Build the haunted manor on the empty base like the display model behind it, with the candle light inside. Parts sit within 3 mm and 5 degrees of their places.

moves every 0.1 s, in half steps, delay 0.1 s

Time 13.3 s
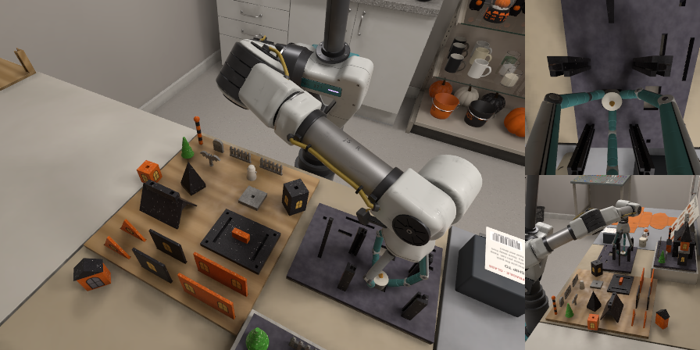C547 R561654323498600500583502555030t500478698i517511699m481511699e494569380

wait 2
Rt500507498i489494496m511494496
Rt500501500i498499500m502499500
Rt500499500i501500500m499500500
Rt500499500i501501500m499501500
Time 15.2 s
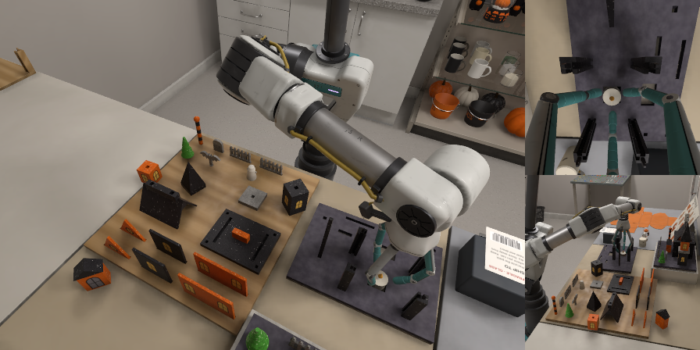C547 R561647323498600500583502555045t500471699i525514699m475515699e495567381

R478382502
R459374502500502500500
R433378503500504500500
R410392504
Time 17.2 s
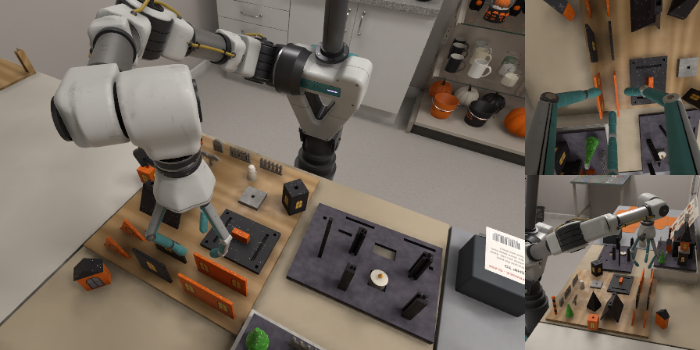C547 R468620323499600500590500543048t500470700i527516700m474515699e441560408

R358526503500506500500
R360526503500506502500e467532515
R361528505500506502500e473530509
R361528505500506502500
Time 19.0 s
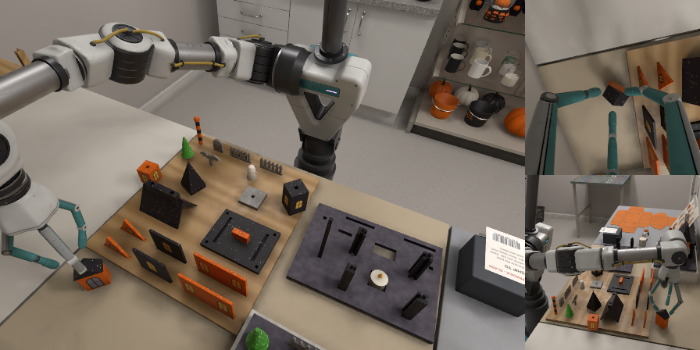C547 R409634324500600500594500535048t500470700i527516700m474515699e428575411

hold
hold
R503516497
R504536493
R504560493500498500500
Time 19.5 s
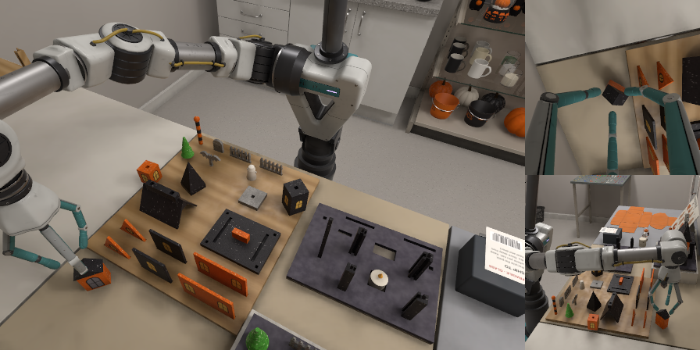C547 R409635324500600500594500535048t500470700i527516700m474515699e428575411

R503572495t500503500i497498500m502499500
R502568501t500505500i495497500m504498500
R502556501t500505500i495497500
R504536501t500503499i496498499m503498499
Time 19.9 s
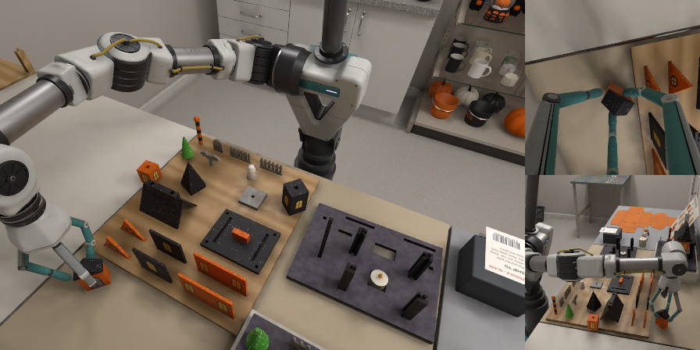C547 R409647323500600500594500535040t500474700i523513700m477514699e426579411

R504516501t500508498i491494497m509495498
Rt500501500i500499500m501499500
Rt500500501i501501501m498501501
Rt500499500i498500500m501500500
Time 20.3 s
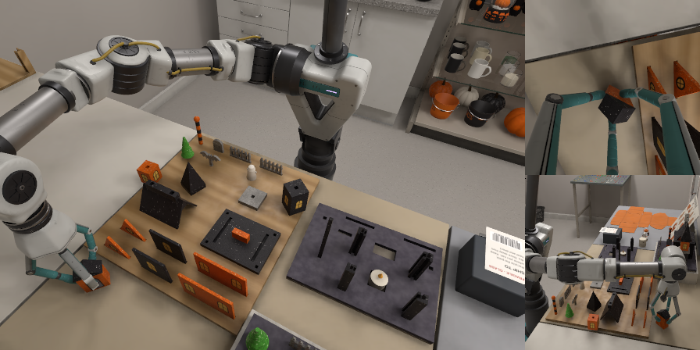C547 R409650323500600500594500535030t500479698i519510699m481511699e425581411

Rt500507498i490495497m510495497
Rt500513496i483490494m517490494
Rt500513496i482490494m519490494
Ri482491494
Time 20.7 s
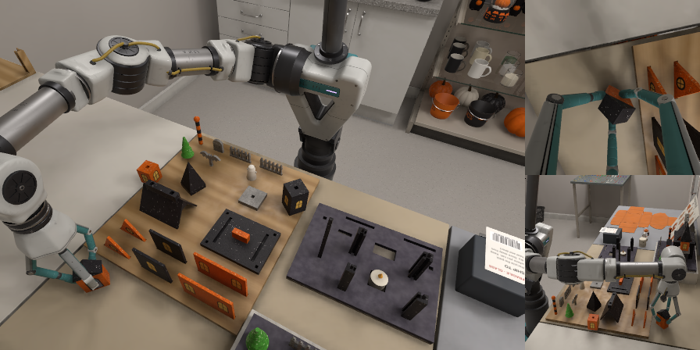C547 R409650323500600500594500535028t500481698i518509699m481510698e425581412

hold
hold
R502486501i482492494
R502472501
R507448502
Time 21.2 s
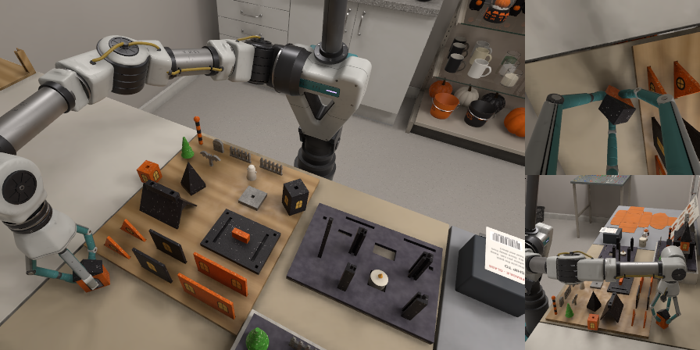C547 R409650323500600500594500535026t500482698i517509698m482510699e425581411

R513428503500498500500
R528404503500490500500
R545388505500482500500
R568384507500474500500
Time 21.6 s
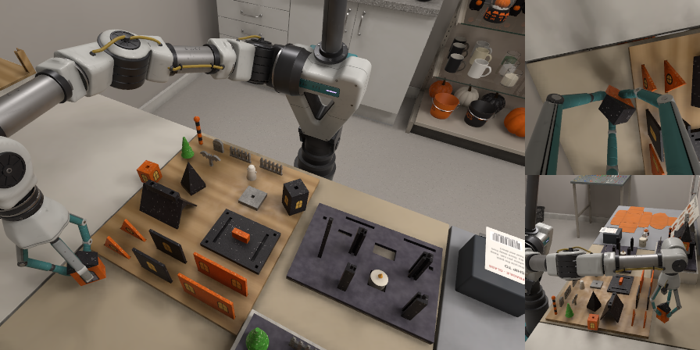C547 R410640323500600500593500537026t500482698i517509698m482510699e427577411

R587390509500466500500e529444499
R606404510500458500500
R614416510500454500500i481493494m519491494
R620432510500452500500
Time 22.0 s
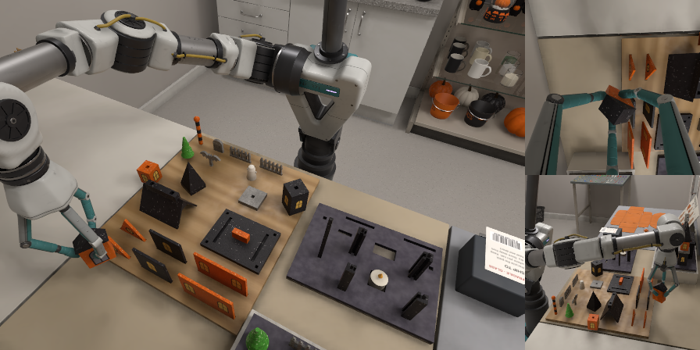C547 R423622324500600500585500553026t500482698i517509698m482510699e432567412

R620444510502452500500
R621454512502452500500
R620458510500452500500
R621466512500452500500
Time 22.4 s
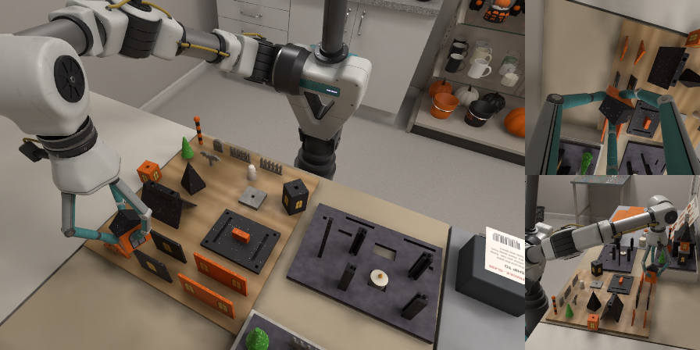C547 R442612326500600500567500574026t500482697i517510699m481510699e436561412

R621470512500452500500
R623474512502452500500t500509498m520492493
R620476510501452498500
R620476510500452498500e536482478
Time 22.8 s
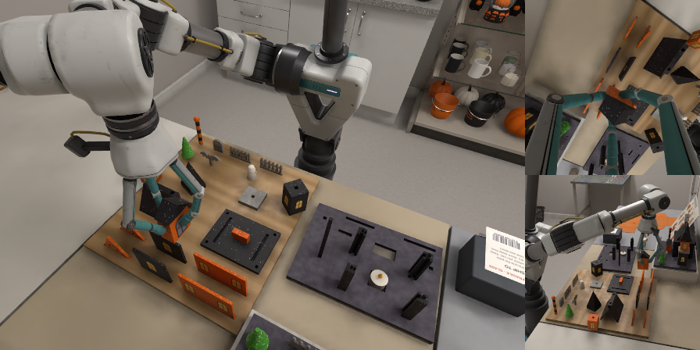C547 R462607328500600500544500590026t500482698i517510699m482510699e440557411

R620478510500452498500
R622476510500452500500
R620478510500452500500
R620478510500452498500
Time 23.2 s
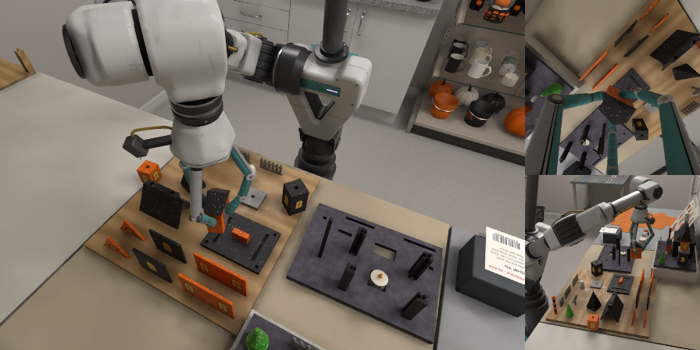C547 R482604329500600500518500598026t500482698i517510699m482511699e446554408

R621478512500452498500
R621478512500452498500
R620478510500452500500
R620480510500452500500
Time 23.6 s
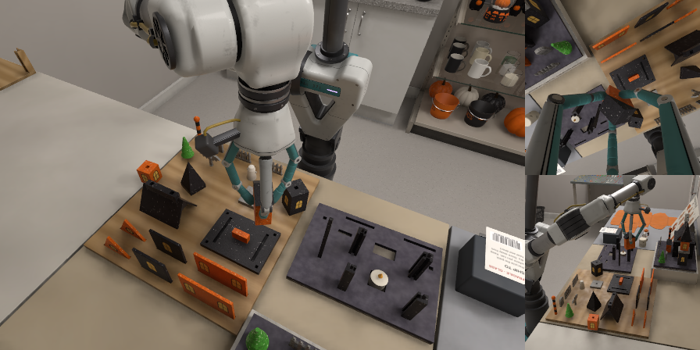C547 R501600331500600500490500599026t500482698i517510699m482511699e455552403

R620480510500452500500i480493494m520492493
R621482512500452500500
R621486512500452500500
R620492510500450498500
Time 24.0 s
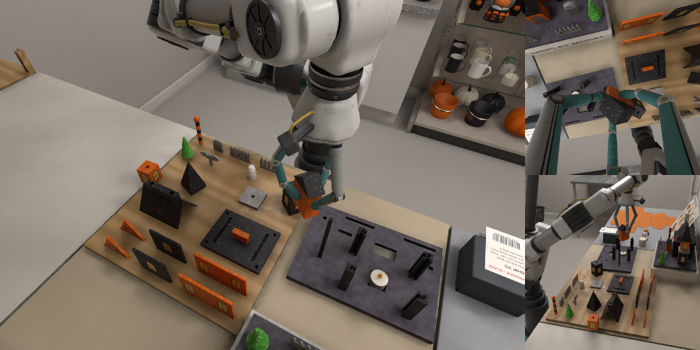C547 R519598333500600500466500594026t500482698i517510699m482511699e466550398

R620500510500450498500e577502470
R620512510500452498500e577504472
R620524510500452500500
R621542512500452500500
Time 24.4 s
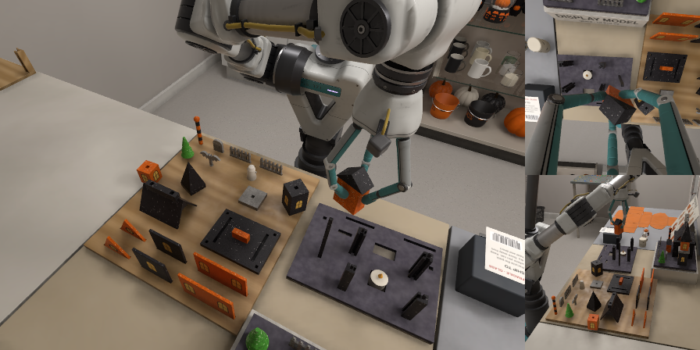C547 R541597335501600500438500579026t500482698i517510699m482511699e479550394

R618558511500454500500
R608582510500458500500i480494493m521492493
R595600509500462500500
R576618507500470498500
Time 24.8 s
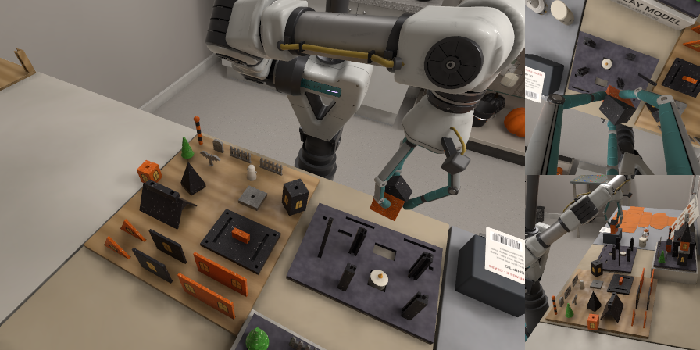C547 R560606336500600501420500559026t500482698i517510699m482511699e491554389

R557628506500478498500
R538632505500484498500
R526628504
R516608504
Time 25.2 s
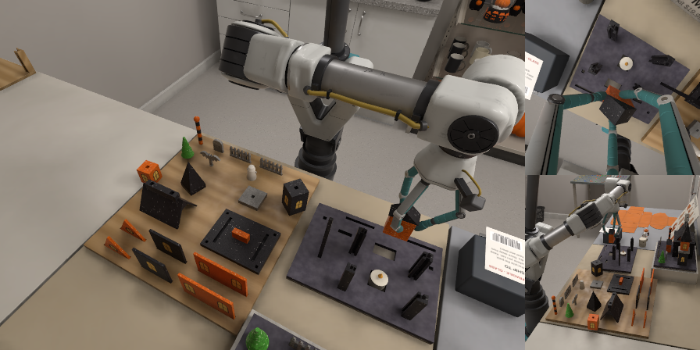C547 R571627337500600501412500547026t500483698i517510699m482511699e495563383

R507582504
R503548503
R500522502498498500500
hold
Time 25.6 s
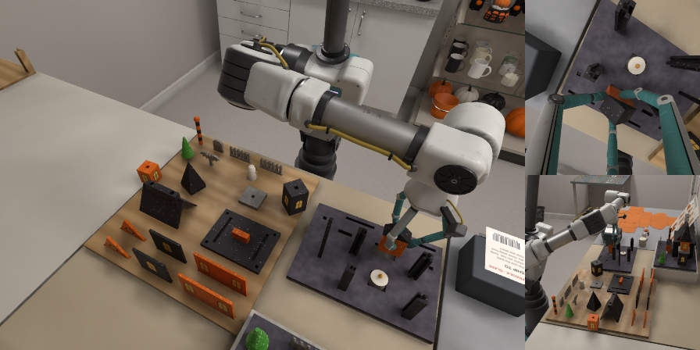C547 R573642338501600501411500545026t500483698i517510699m482511699e494570380

hold
R501498504500500500500
Rt500507498i479493492m522492492
R501500504500502502500
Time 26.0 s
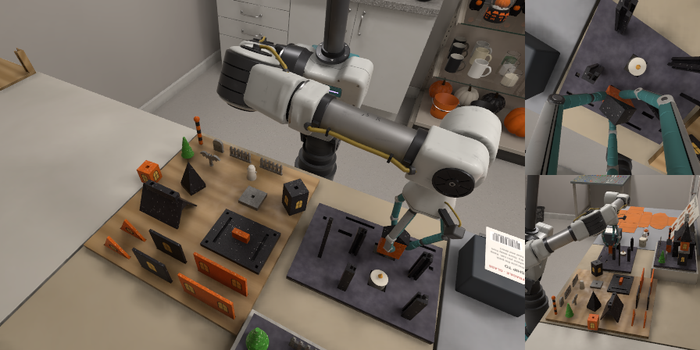C547 R572643337500600500410500544026t500483698i517510699m482511699e493571379

R499504504503502505500
R500506506504502509500i480494493m521493493
R499508504
R500510502
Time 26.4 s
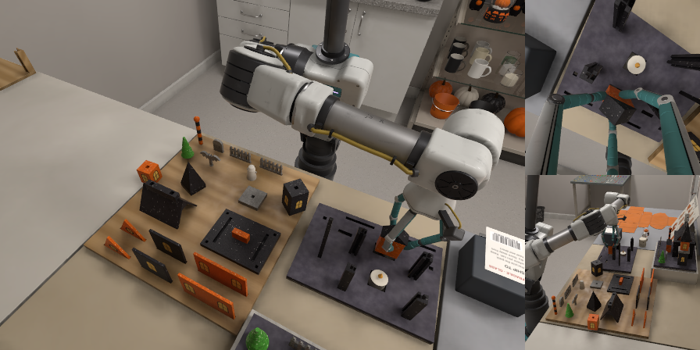C547 R572644338497600502411497545026t500483698i517510699m482511699e495571379

R500512502
R500514502
R500514502
R500512502
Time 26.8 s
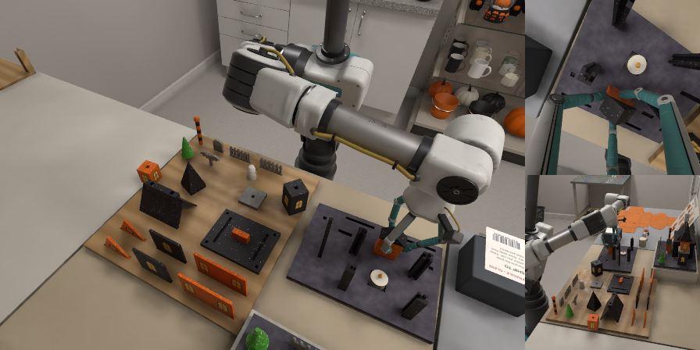C547 R572646338496600502411496545026t500483698i517510699m482511699e496572379

R500512502
R500510502i479494492m522492492
hold
Rm521493492
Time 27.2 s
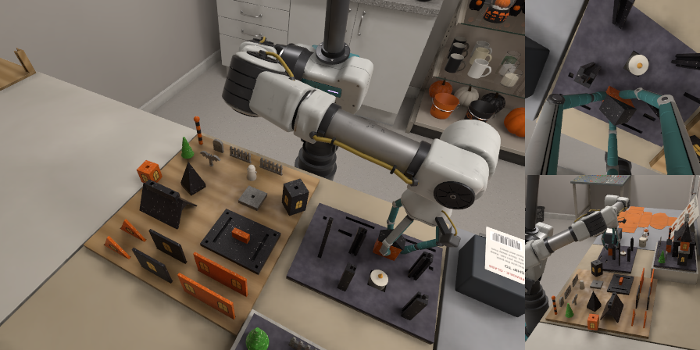C547 R572649338496600502411496545026t500483698i517510699m482511699e496573378

hold
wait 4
R499500502
Rt500506499i479494493
hold
